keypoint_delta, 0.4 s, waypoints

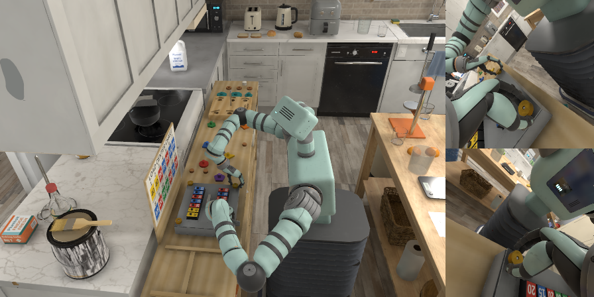R 16 1100 1227, 0 100 0, 90 0 -44, 30, tips 13 18 104, 20 61 105, 6 60 105. L -19 1100 983, 0 100 0, -28 0 -96, 30, tips 12 -17 104, 20 -60 105, 6 -60 106. Base. Camera 2012, -2 58 81, 100 4 0

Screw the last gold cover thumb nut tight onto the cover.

R500500500509500496492500504t500503500i500495500m500497499 L500500500503500510497500490t500498500i500504500m500509500
